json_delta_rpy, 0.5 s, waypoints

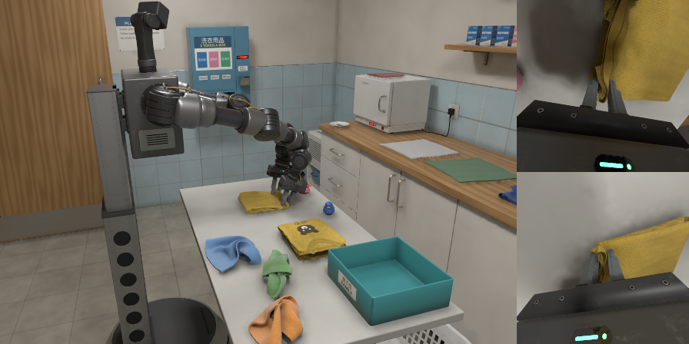R 556 -71 818, -28 12 -95, -96 -1 28, 18. L 557 58 818, -28 -12 -95, -96 3 28, 18. Base. Camera -45 -1542 1533, 29 89 -34, 95 -32 -2

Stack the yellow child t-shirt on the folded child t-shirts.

{"right": {"position": {"x": -2.9, "y": 0.0, "z": -3.3}, "rotation": {"roll": 0.0, "pitch": 3.3, "yaw": -0.1}, "grip": 0.05}, "left": {"position": {"x": -1.8, "y": -0.8, "z": -3.1}, "rotation": {"roll": 0.1, "pitch": 3.4, "yaw": -0.4}, "grip": 0.05}}
